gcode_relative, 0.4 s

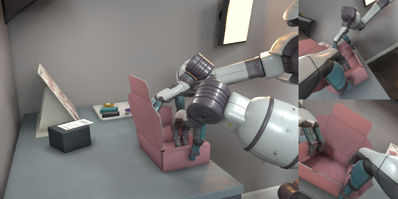R 772 56 927, 20 11 -97, 97 15 21, 112, tips 21 -8 154, 30 118 156, 6 131 153. L 755 256 917, 5 -28 -96, -14 95 -28, 44, tips 22 -26 153, 30 -90 154, 5 -91 154. Base. Camera 1026 1145 1283, -18 -96 -22, -98 19 -5

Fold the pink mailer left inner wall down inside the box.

T1 G91 G1 X0.0 Y0.0 Z0.0 A0.0 B0.0 C0.0 S96.7
T2 G91 G1 X-0.3 Y-0.1 Z-1.7 A1.1 B0.4 C0.0 S22.5
T2 M100 (thumb) -0.5 -5.5 -1.2
T2 M100 (index) 0.0 5.3 -0.9
T2 M100 (middle) 1.0 3.3 -0.9
